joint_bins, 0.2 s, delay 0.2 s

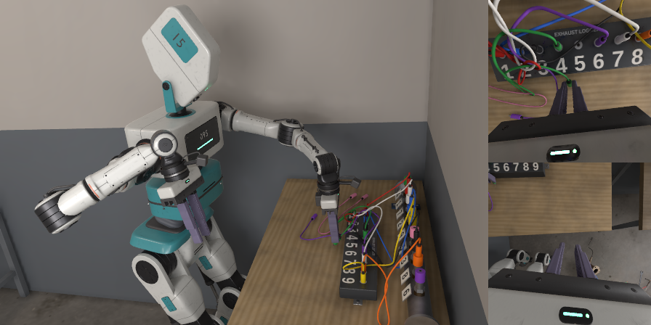R joints 148 89 -118 132 -78 102 -136, 336 -361 1048, 24 0 -97, 0 -100 0, 27. L joints 79 5 -82 58 73 -88 65, 573 28 844, 7 1 -100, 23 -97 1, 12. Torso joints 341. Base. Camera 942 -1180 1659, -45 81 -39, 89 44 -11

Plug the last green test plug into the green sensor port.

128 128 128 128 128 128 128 53 141 131 133 153 126 112 158 1 128 128 128 128
